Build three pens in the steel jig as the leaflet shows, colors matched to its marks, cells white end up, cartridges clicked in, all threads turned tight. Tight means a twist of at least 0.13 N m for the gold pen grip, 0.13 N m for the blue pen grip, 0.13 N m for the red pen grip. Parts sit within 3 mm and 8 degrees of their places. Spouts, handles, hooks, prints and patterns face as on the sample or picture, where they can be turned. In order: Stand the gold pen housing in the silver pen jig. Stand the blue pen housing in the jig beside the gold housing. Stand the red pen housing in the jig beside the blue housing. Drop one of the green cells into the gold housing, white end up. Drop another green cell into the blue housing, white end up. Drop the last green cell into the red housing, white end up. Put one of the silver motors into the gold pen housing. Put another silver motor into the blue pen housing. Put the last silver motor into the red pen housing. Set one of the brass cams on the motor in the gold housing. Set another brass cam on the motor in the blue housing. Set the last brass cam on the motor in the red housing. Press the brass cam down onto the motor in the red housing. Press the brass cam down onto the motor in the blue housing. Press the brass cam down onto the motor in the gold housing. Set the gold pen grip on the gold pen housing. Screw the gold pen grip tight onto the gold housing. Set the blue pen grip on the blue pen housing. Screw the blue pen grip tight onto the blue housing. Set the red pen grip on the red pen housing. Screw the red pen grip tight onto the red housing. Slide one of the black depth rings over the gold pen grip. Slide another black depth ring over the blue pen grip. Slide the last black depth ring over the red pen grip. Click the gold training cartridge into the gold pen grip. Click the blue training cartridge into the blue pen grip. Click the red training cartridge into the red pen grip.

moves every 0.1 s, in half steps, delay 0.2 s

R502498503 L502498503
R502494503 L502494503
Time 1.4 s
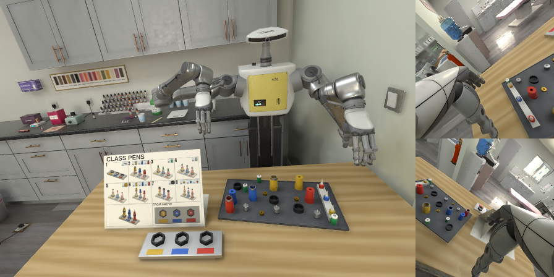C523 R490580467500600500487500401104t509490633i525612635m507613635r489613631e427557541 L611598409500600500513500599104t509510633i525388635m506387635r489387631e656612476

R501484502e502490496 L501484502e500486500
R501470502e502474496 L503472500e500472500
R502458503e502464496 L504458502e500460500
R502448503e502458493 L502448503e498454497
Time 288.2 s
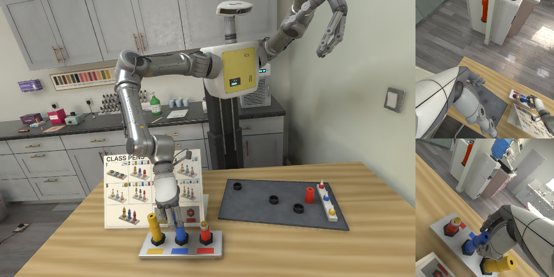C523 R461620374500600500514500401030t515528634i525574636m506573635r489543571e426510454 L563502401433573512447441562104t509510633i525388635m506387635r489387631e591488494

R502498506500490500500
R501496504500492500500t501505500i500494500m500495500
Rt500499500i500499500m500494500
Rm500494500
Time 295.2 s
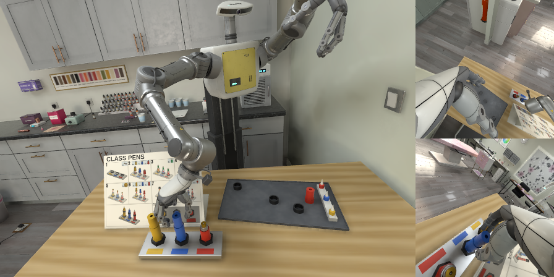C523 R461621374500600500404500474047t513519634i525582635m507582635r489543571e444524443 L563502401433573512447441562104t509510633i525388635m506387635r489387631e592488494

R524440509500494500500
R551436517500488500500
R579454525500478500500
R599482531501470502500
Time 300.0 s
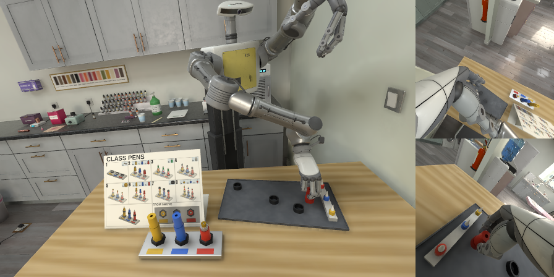C523 R580637409500600500495500400021t515532634i526569635m507568635r489543568e507539439 L563502401433573512447441562104t509510633i525388635m506387635r489387631e591488494

R500484503t501516496i498493498r500500497
R493474500t502517495m499491496r500501497
R478468494t502517495i498492498r500501497
R459466489t502517495m499490496r500501497
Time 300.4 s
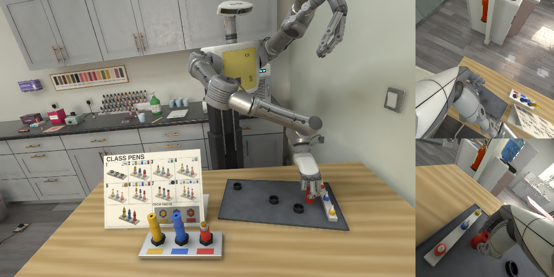C523 R580635409500600500495500400020t515532634i526568635m507568636r489544564e506537438 L563502401433573512447441562104t509510633i525388635m506387635r489387631e591488494

R433466478t502518495i499491497r500501498
R414468470500498500500t502520494i499490497m500489496
R406472466t502521493m500489495r500502499
R403476465t502521493
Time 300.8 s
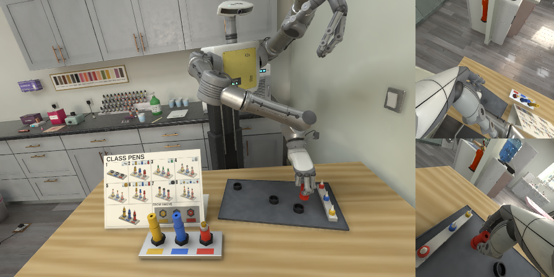C523 R569628405500600500495500400020t515532634i525568635m506567635r489545561e493531435 L563502402432573512447441562104t509510633i525388635m506387635r489387631e591488494

R402476467t502521493
R402476467t502521493
R403476468500498500500t502521494
R403476468t502521494
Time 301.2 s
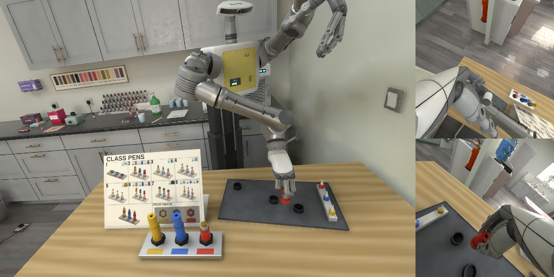C523 R548623397500600500496500400020t516532634i526568635m507567635r489547560e474524435 L563502401433573512447441562104t509510633i525388635m506387635r489387631e591488494

R402476467t502521493
R403476465t502521493
R403474465t502521493
R401474465501498502500t502521493
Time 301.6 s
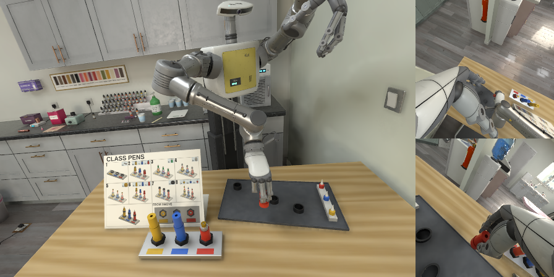C523 R527619390500600500497500400020t516532634i526568635m507567635r489547560e457518438 L563502401433573512447441562104t509510633i525388635m506387635r489387631e592488494

R402474467t502521493
R402476467t502521493
R402476467t502521493
R405478467t502521493e457480525
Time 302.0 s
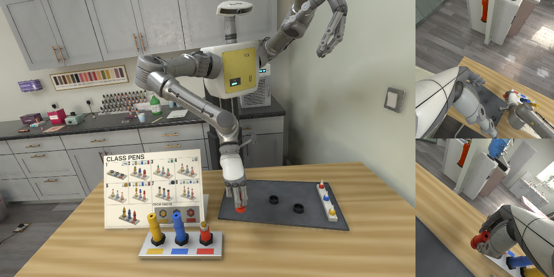C523 R507614382500600500498500400020t516532634i526568635m507567635r489547560e442513444 L563502401433573512447441562104t509510633i525388635m506387635r489387631e592488494

R411484469499498498500t502521493
R422494474t502521493
R447510483498500501500t502520493
R474518492t502520493
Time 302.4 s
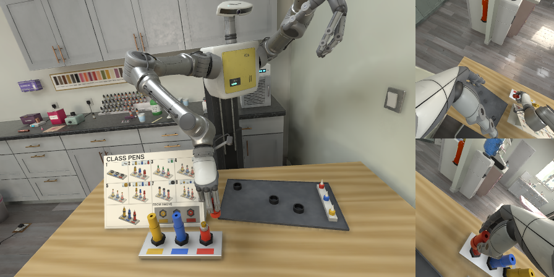C523 R487611375500600500499500400020t516532634i526568635m507567635r489547560e433510450 L563502401433573512447441562104t509510633i525388635m506387635r489387631e591488494

R493514500t502520493
Rt502521494
Rt502520494
Rt502520494
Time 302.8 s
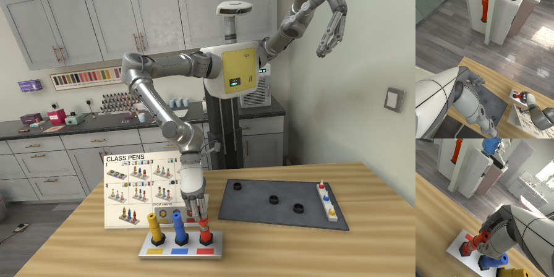C523 R481614372500600500499500400020t516532634i526568635m507567635r489547560e433512450 L563502401433573512447441562104t509510633i525388635m506387635r489387631e592488494

Rt502521493
Rt502521494
R501502502504500499500t502521494
R502510496512500499500t502521493
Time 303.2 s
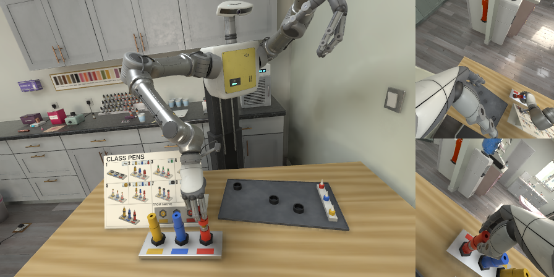C523 R481614373500600500499500400020t516532634i526568635m507567635r489547560e433512450 L563502401433573512447441562104t509510633i525388635m506387635r489387631e591488494

R501514492516500501500t502521493
R500514490517500499500t502521493
R501512494512500499500t502520493
R500506500t502520493
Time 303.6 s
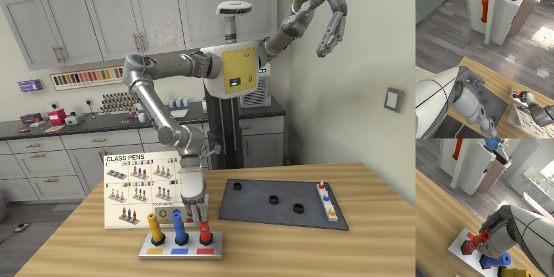C523 R481617371500599510499510401020t516532634i526568635m507567635r489547560e436515448 L563502401433573512447441562104t509510633i525388635m506387635r489387631e591488494

R502500506500508500500t502520493
R502498509500518503500t502520494
R503498510498526504500t502520494
R503500510492528503500t502520494
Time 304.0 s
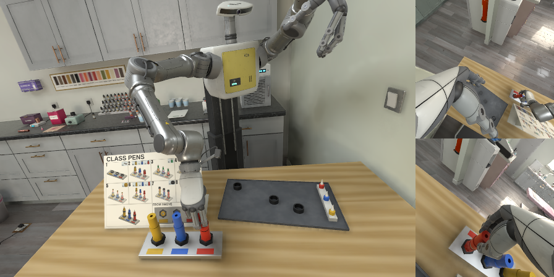C523 R481619371501599513495513401020t516532634i526568635m507567635r489547560e437516447 L562502401433573512447441562104t509510633i525388635m506387635r489387631e592488494

R501502512485528504500t502520494e523494487
R501504514478528504500t502521494
R501502512480544503500t502521494
R502500509490570503500t502521494
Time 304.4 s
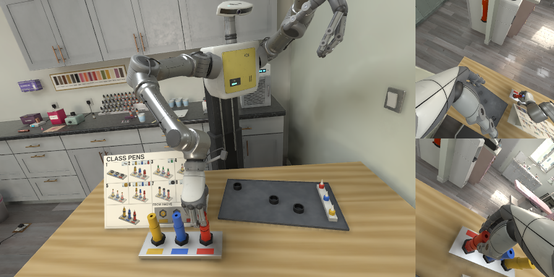C523 R481620372501600505475505403020t515532634i526568635m507567635r489547560e440513445 L563502401433573512447441562104t509510633i525388635m506387635r489387631e592488494

R501500504498586501500t502521494
R502500503501592502500t502521493
R502500503501594502500t502521493
R501500504501594502500t502521493
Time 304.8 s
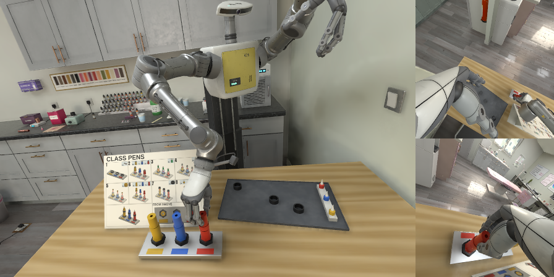C523 R481620372500600498431499428020t515532634i526568635m507567635r489547560e450518441 L563502402433573512447441562104t509510633i525388635m506387635r489387631e592488494

R501500504501592502500t502521494
R501500504501592502500t502521494
R501500504500592500500t502520494
R501500504500592500500t502521493
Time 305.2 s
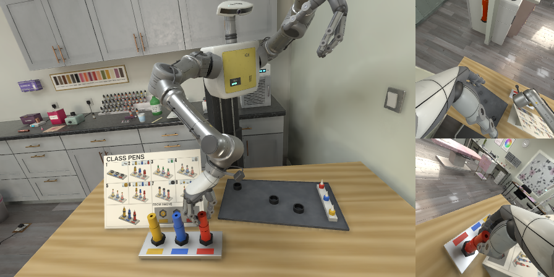C523 R481620372499600499401499487020t515532634i526568635m507567635r489547560e464527437 L563502401433573512447441562104t509510633i525388635m506387635r489387631e592488494

R502500506502570499500t502521493
Rt502521493i498490496
R500500507500508500500t502520494
R499498506t502520494
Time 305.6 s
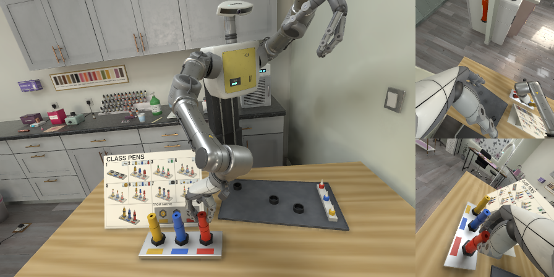C523 R481620372499600500409499541020t516532634i526568635m507567635r489547560e476535436 L563502401433573512447441562104t509510633i525388635m506387635r489387631e592488494

Rt502520494
Rt502520494i498490497
R501498504500500500500t501509498i499495499m500495498
R499498506500504500500t500499500i501500500m500499500
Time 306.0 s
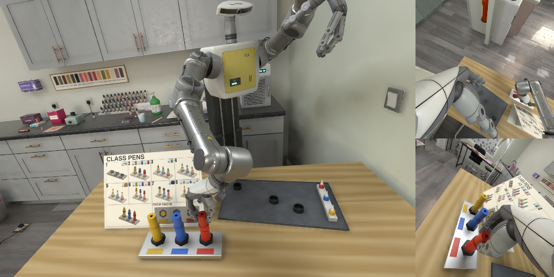C523 R481620372499600500409499542020t515532634i525568635m507567635r489547560e477536436 L563502401433573512447441562104t509510633i525388635m506387635r489387631e592488494

Ri500501500m500501500
R501500504500502500500
Rt500500499i499501500m500501500
Rt500499500i500502500m500502500
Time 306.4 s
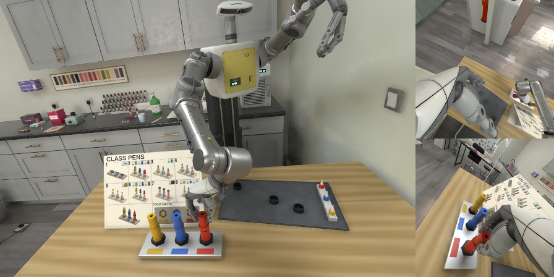C523 R481620372499600500410499544023t515530634i526569635m507569635r489547560e478536436 L563502401433573512447441562104t509510633i525388635m506387635r489387631e592488494

R500498507500476500500t500497500i500503500m500503500
R499496506500436500500m500503500
R498494504499410498500t500499500i500501500
R499494506499402498500m500502500r500498505
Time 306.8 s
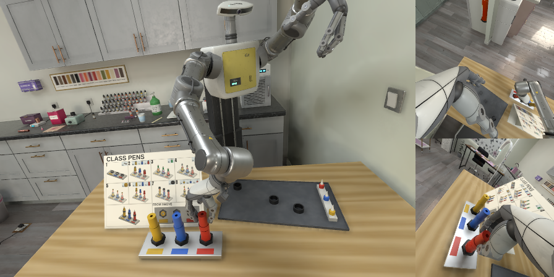C523 R481620372499600500401499516029t515527634i525572635m507572635r489547560e472532436 L563503401433573512447441561104t509510633i525388635m506387635r489387631e592488494

R501494504500402500500r500497507
R502496503500402500500i500501500r500497507
R502498503502402499500r500499506e440460520
R501496504502402499500
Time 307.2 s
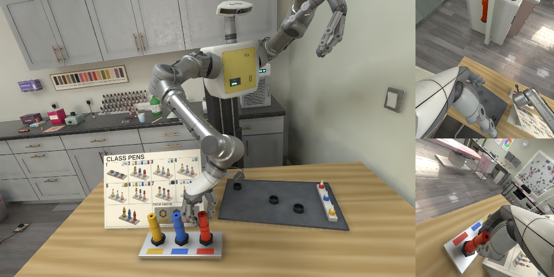C523 R481620372499600499411499454029t515528634i525573635m507573635r489544567e456521438 L563502402433573512447441562104t509510633i525388635m506387635r489387631e592488494

R501496504499402498500r500500503
R500496503500402497500
R498496504502402499500
R498498504502402499500e458488524
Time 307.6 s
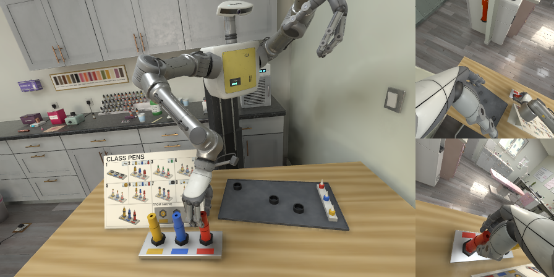C523 R482620372499600500464500407030t515528634i525573635m507573635r489543571e442514444 L563502401433573512447441562104t509510633i525388635m506387635r489387631e592488494

R500496503499428498500
R500494497498468497500
hold
R500498503499500498500
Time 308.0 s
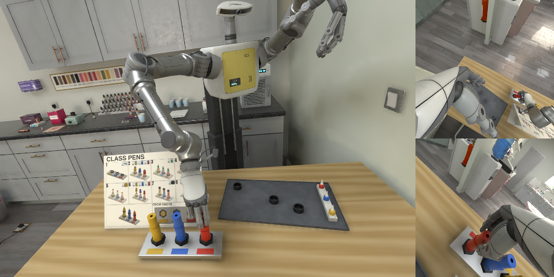C523 R481620372499600500514500401030t515528634i525573635m507573635r489543571e436512448 L562502401433573512447441561104t509510633i525388635m506387635r489387631e591488494

hold
hold
Ri500501500
R501498504500494500500t501503500i500497500m500496500
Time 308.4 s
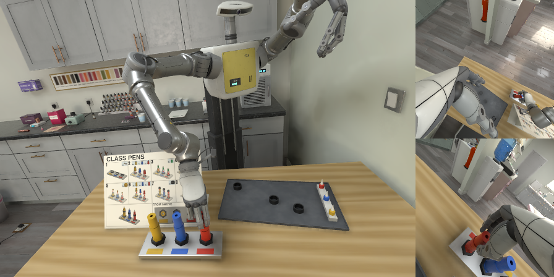C523 R481620372500600500514500401030t515528634i525573635m507573635r489543571e435512448 L563502401433573512447441562104t509510633i525388635m506387635r489387631e591488494

R502498503500490500500t501505500i500496500m500495500
R502498503500492500500i500496500m500495500
Rt500499500i500496500m500495500
Ri500496500m500499500
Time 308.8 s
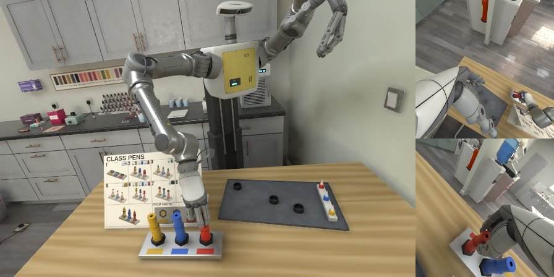C523 R481620372500600500519500402023t515530634i526570635m507569636r489543571e435512448 L563502401433573512447441562104t509510633i525388635m506387635r489387631e591488494

Ri500495500m500501500
Rt500501500i500500499m500499500
R502496506500502500500t501510498i499497499m500495498r500500499
R500496507500508500500t502516496i499494498m500492497r500500497
R502498506500520500500t501514497i499494499
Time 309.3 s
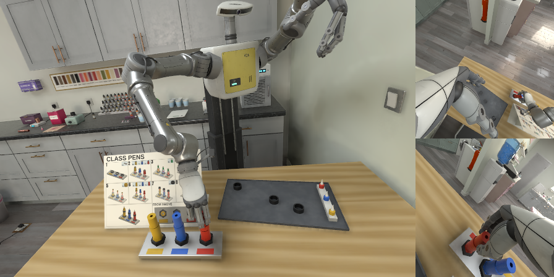C523 R481620372500600500519500402024t515528634i526568635m507568636r489543571e435512448 L563502401433573512447441562104t509510633i525388635m506387635r489387631e591488494

R502498506500552500500t501514496i499493498m499492497r500500497
R502496506500586500500t501516495i499492497m499491496r500500497
R502496503498604501500t501518495i499491497m499490496r500500497
R504496502500610503500t501520494i498490497m500490496r500500497
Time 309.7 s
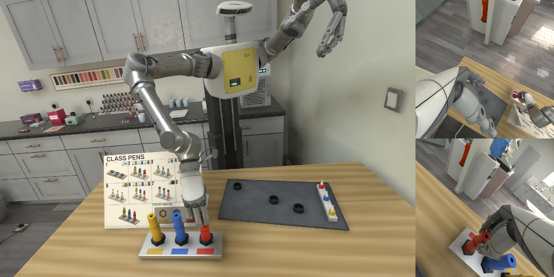C523 R481620372501600500483501401020t515531634i526567635m506567635r489543567e438513446 L563502401433573512447441562104t509510633i525388635m506387635r489387631e591488494

R501496502500612503500t501520494r500501497
R501498504501612502500t501520494r500501497
R501498504501612502500t501520494r500501497
R499496506501612502500t501520494
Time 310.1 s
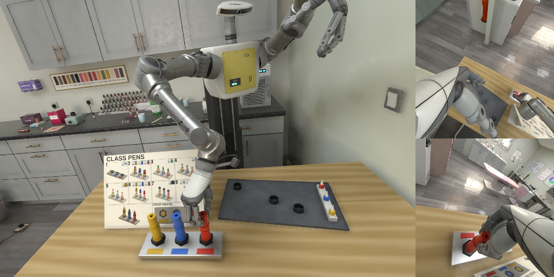C523 R481620372501600500424500435020t515531634i525567635m507566635r489544564e452519440 L563502401433573512447441562104t509510633i525388635m506387635r489387631e591488494

R501496504501612502500t501520494r500501498
R502498506501606502500t501520494
R503498508501572502500t501520494r499502499
Rt501520494
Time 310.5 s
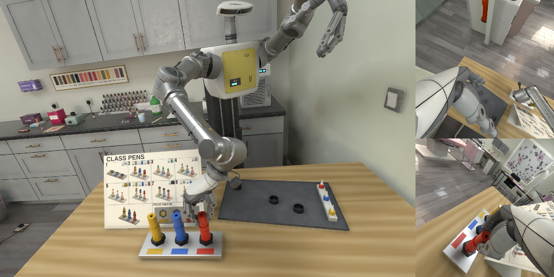C523 R481620372500600500402500520020t515531634i525567635m507566635r489545561e470531436 L563502401433573512447441562104t509510633i525388635m506387635r489387631e591488494

Rt501520494i499490497
Rt501520494
Rt501520494
Rt501520494
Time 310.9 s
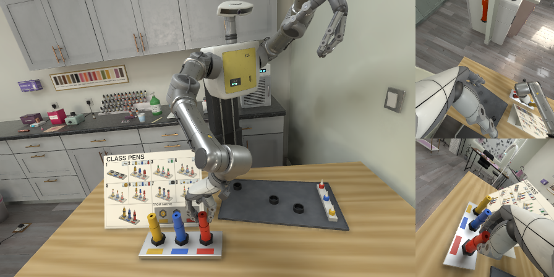C523 R481620372500600500405500532020t515531634i526567635m507566635r488547560e473533436 L563502401433573512447441562104t509510633i525388635m506387635r489387631e591488494

Rt501516496i499492498m499492497
R501496504500504500500t500506499i499497499m500497499
R501496504500506500500t500499500i500501500m501500500
Rm500501500
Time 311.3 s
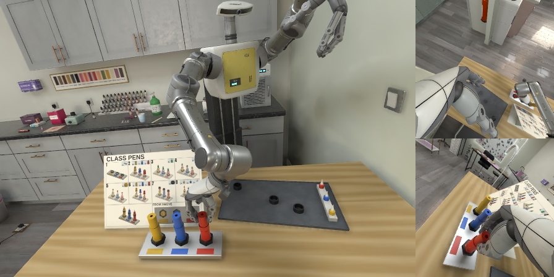C523 R481620372500600500405500531020t515531634i526567635m506567635r488547560e473533436 L563502401433573512447441562104t509510633i525388635m506387635r489387631e591488494

Ri500501500
Rt500500499i500501500m500501500
R499498506499496498500t500498500i500503500m500503500
R499496506499466498500t500497500
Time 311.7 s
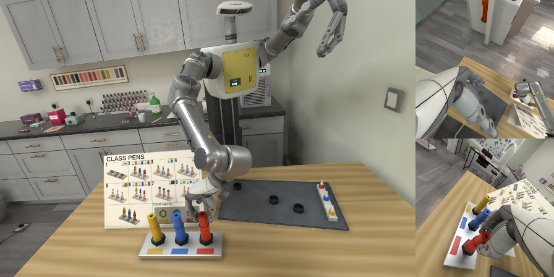C523 R481620372500600501406500534024t515529634i526569635m507568636r488547560e474534436 L563502401433573512447441562104t509510633i525388635m506387635r489387631e591488494

R500496503498430501500t500498500m500502499
R500494503498410501500t500500501i500502500m500503500r500498504
R501494504500406500500t500501500r500499505e442452509
R502496506500406500500r500499506 Le494500499
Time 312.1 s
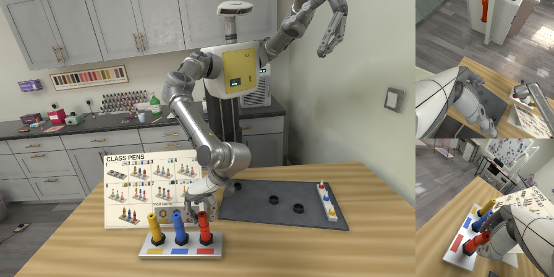C523 R481621372500600500400500501029t515527634i526572635m507571635r488547560e464526437 L563502401433573512447441562104t509510633i525388635m506387635r489387631e591488494

R501496504500406500500t500501500r501499506
R501496504500408500500r501499505
R502496503499408498500r500499504
R500496503500406497500r500499502
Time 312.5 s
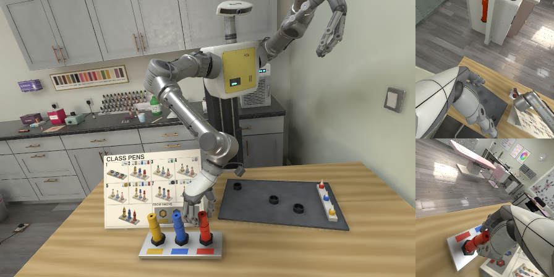C523 R481620372499600500428500431029t515528634i526573635m507573635r489544569e451517440 L563502401433573512447441562104t509510633i525388635m506387635r489387631e592488494

R498496504502406499500
R498498504499408498500
R501498504499414498500
R500496500499442498500
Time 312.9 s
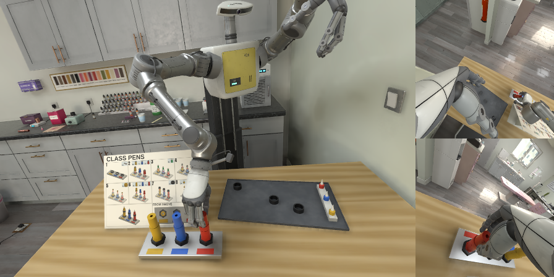C523 R482620373499600501480501402029t515528634i526573635m507573635r489543571e438513446 L562502401433573512447441562104t509510633i525388635m506387635r489387631e592488494

R499494498498476497500
hold
hold
hold
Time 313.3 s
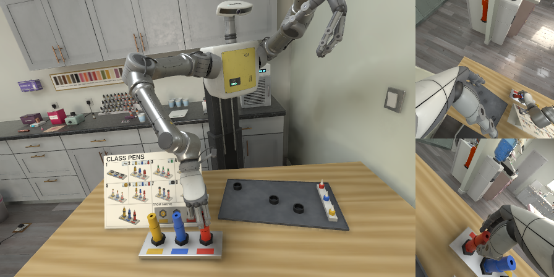C523 R481620372500600500515500401029t515528634i526573635m507573635r489543571e434513448 L563502401433573512447441562104t509510633i525388635m506387635r489387631e592488494

hold
R501498504500494500500t501503500i500497500m500497500
R501498504500490500500t501505500i500495500m500495500e508500497
R501498504500492500500t501505500i500495500m500495500
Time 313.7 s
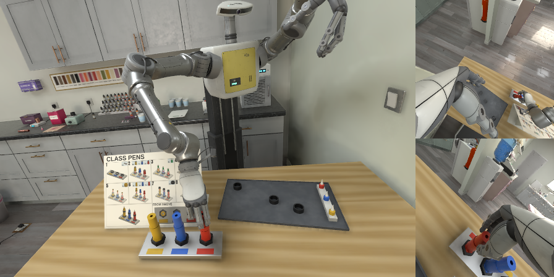C523 R481620372500600500516500401028t515529634i526572635m507573636r489543571e434513448 L563502401433573512447441562104t509510633i525388635m506387635r489387631e592488494

Rt500500499i499495500m500494500
Rt500504499i499498499m500498499
Rt501513496i499495498m500495497r500500498
Rt502522494i499493497m500493496r500500497
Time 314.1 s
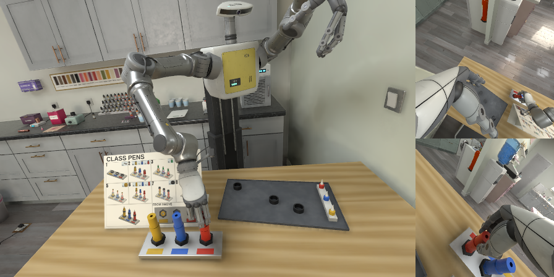C523 R481620372500600500520500402023t515530634i526568635m507568636r489543571e435512448 L563502401433573512447441562104t509510633i525388635m506387635r489387631e591487494

R502496506500502500500t502523493i499490497m499491496r500500497
R502496506500508500500t502521493m499490496r500500497
R502496506500520500500t502521493i498490497r500500497
R504498505500552500500t502520494r500500497
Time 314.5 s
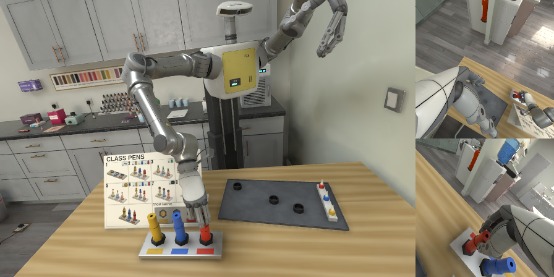C523 R481620372500600500517500401020t516533634i526568635m506569635r489543567e435512448 L563502401433573512447441562104t509510633i525388635m506387635r489387631e591488494

R502498503501586502500t501520494r500501497
R501496502500606503500t501520494r500501497
R501496502500610503500t501520493r500501497
R500498503500610503500t501520493
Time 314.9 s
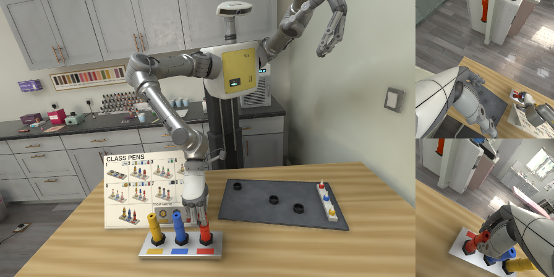C523 R481620372501600501465501407020t516533634i526568635m506569635r489544563e441514444 L563502402433573512447441562104t509510633i525388635m506387635r489387631e591488494

R500498503500612503500t501520493r500501498
R501498504500612503500t501520494
R500498507501612502500t501520494r500502499
R499498506501610502500t501520494
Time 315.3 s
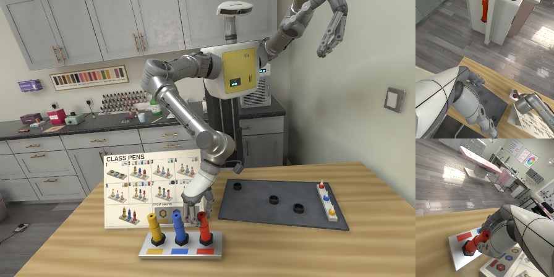C523 R481620372501600499408500461020t516533634i526568635m506569635r489545561e457522438 L563502401433573512447441562104t509510633i525388635m506387635r489387631e590488494

R501498504501606502500t501520494
R502498506501570502500t501520493
R500498507500528500500t501520493
Rt501520493
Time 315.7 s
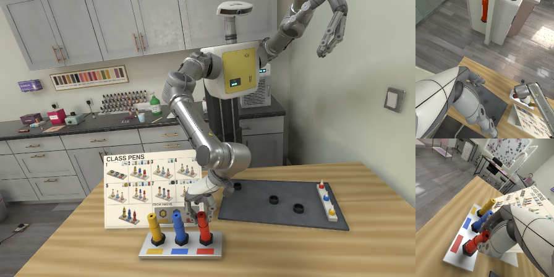C523 R481620372500600500404500529020t516533634i526568635m506569635r489547560e472533436 L563502401433573512447441561104t509510633i525388635m506387635r489387631e590488494

Rt500520494
Rt500520494
Rt500520494
Rt500516495i499492498m500492497
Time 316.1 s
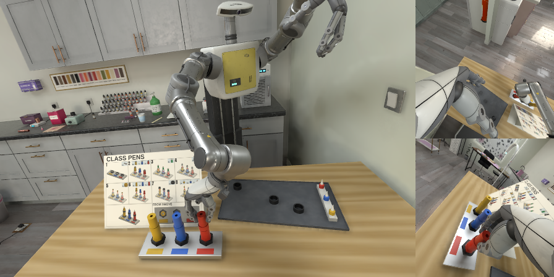C523 R481620372500600500405500531020t516533634i526568635m506569635r489547560e472533436 L563502401433573512447441562104t509510633i525388635m506387635r489387631e591488494

R501498504500502500500t500506498i499497499m500497499
R501496504500504500500t500499500i500501500m500501500
R501496504500504500500
Ri500501500m500501500
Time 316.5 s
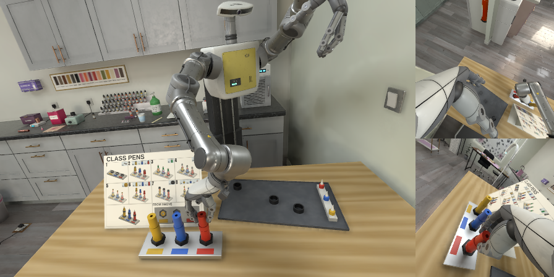C523 R481620372500600500405500533022t515531634i526569635m506569635r489547560e473533436 L563502401433573512447441562104t509510633i525388635m506387635r489387631e590488494

Rt500500499i500501500m500501500
R501498504498496501500t500498500i500503500m500503500
R501498504498466501500i500503500
R499496506500430500500i500502500
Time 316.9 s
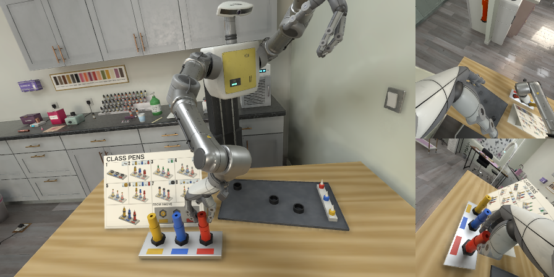C523 R481620372500600500405500533025t515530634i526571635m506571635r489547560e473533436 L563502401433573512447441562104t509510633i525388635m506387635r489387631e590488494

R499494506500410500500r500499503
R501494504500406500500r500498505
R501496504500406500500r500498505
R501496504500408500500
